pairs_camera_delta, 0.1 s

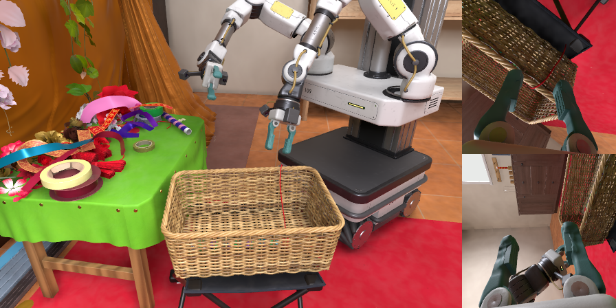R -46 -190 937, 13 54 -83, -27 83 49, 50. L 123 -20 880, -22 98 -3, 91 22 34, 36. Camera 847, -1 -89 -46

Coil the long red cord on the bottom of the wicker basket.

R: position x=+0 y=+0 z=+0 rotation rx=+0.1 ry=+0.1 rz=+0.0 | L: position x=+6 y=+25 z=+26 rotation rx=-13.6 ry=+9.9 rz=-14.0
